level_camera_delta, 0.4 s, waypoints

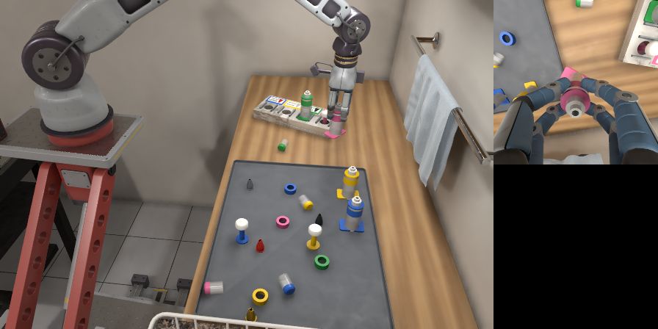R 253 567 986, 0 100 0, 33 0 94, 12, tips 20 -14 145, 18 14 145, -18 14 145, -18 -15 146. Base. Camera 739, -1 60 80, 100 1 0

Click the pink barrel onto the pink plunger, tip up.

R504517657501466500488t498519490i500472485m500472485r500530484 B500500500
